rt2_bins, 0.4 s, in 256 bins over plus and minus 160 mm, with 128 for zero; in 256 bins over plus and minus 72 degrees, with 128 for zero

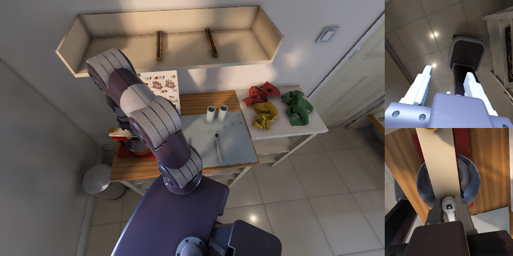R 410 -334 195, 0 0 -100, 37 -93 0, 24. L 261 249 293, 0 0 -100, 0 -100 0, 60. Base. Head -67 58. Camera -31 -64 896, 21 -49 -85, -92 -40 0

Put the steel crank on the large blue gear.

0 128 128 125 128 128 128 254 128 128 128 128 128 128 92 128 128 128 128 128
